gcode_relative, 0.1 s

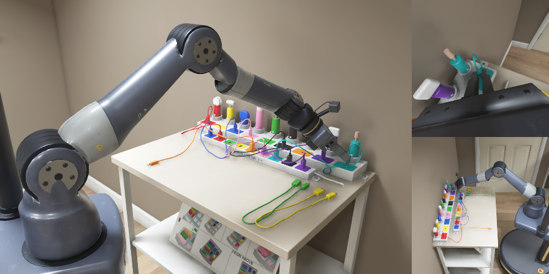R 802 78 64, 70 -30 -65, -38 -92 1, 11. Base. Camera 151 -653 481, 29 88 -37, 95 -31 0

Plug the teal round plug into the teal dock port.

G91 G1 X-0.1 Y1.1 Z-0.6 A0.0 B0.0 C0.0 S0.0
